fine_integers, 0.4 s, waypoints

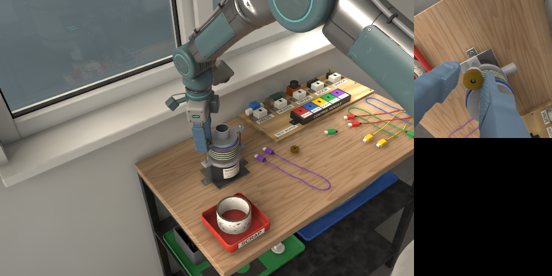R 724 27 149, 6 -7 -100, 70 -71 9, 32. Camera 25 460 783, 67 -42 -61, -58 -81 -8
72380,2747,14872,28271,11624,516,3231

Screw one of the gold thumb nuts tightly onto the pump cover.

72501,2604,17344,28225,11760,506,3231
